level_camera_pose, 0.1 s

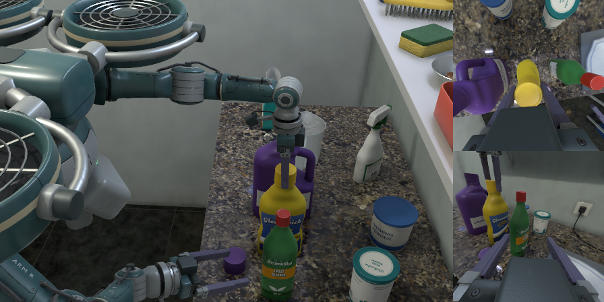R 13 816 707, 87 26 41, 43 -1 -90, 80. L 144 744 933, 5 100 -1, -17 0 -99, 52. Camera 1007, 0 58 81, 100 0 0
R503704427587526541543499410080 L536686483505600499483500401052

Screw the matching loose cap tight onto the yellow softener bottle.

L536687483505600498459500409044
